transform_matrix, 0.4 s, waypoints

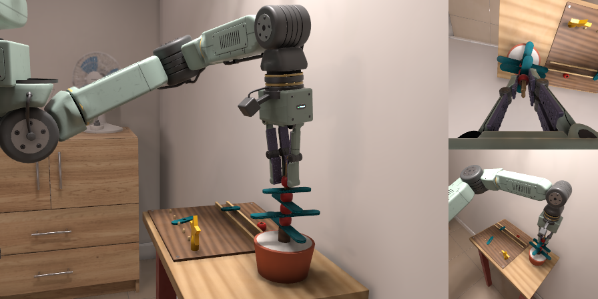R 686 -262 176, 10 2 -99, -26 97 0, 19. Base. Camera 392 -959 353, 25 95 -18, 97 -25 3
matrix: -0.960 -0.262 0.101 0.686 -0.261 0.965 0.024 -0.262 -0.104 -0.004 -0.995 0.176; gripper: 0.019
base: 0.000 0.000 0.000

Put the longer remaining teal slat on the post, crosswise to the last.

matrix: -0.960 -0.261 0.102 0.686 -0.260 0.965 0.022 -0.262 -0.104 -0.005 -0.995 0.172; gripper: 0.034
